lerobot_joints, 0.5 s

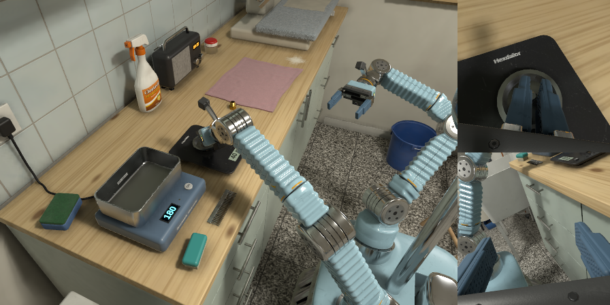R joints -34 -37 -41 101 30 88 111, 281 -315 950, 33 91 -24, 92 -37 -12, 94. L joints -24 29 7 53 -15 59 171, 649 8 952, 62 -42 -66, -56 -83 0, 12. Torso joints 238. Camera 263 677 1576, 31 -68 -67, -91 -41 -1
{"right_j1.pos": -33.8, "right_j2.pos": -37.3, "right_j3.pos": -41.0, "right_j4.pos": 100.9, "right_j5.pos": 29.8, "right_j6.pos": 87.7, "right_j7.pos": 111.2, "right_grip.pos": 100, "left_j1.pos": -24.1, "left_j2.pos": 29.1, "left_j3.pos": 7.4, "left_j4.pos": 53.0, "left_j5.pos": -14.7, "left_j6.pos": 59.1, "left_j7.pos": 171.3, "left_grip.pos": 12, "t1.pos": 238.2}

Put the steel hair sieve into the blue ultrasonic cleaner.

{"right_j1.pos": -33.8, "right_j2.pos": -37.3, "right_j3.pos": -41.0, "right_j4.pos": 100.9, "right_j5.pos": 29.8, "right_j6.pos": 87.7, "right_j7.pos": 111.2, "right_grip.pos": 100, "left_j1.pos": -24.3, "left_j2.pos": 29.5, "left_j3.pos": 7.4, "left_j4.pos": 51.5, "left_j5.pos": -14.7, "left_j6.pos": 60.3, "left_j7.pos": 171.2, "left_grip.pos": 0, "t1.pos": 238.2}
